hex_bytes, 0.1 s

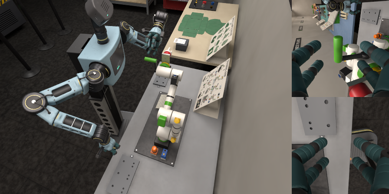R -262 943 336, 0 100 1, -93 0 37, 40, tips 19 -28 131, 19 28 131, -19 28 131, -19 -28 131. L -9 585 781, -32 38 -87, 13 93 35, 59, tips 18 38 131, 19 -38 131, -19 -37 131, -19 38 131. Base. Camera 1896, -5 80 60, 100 6 0

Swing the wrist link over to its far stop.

7FA8027FD800800800A4C80080080080080080080080080080080080080C8037E8800800800783800800800800800800800800800800800800800800800
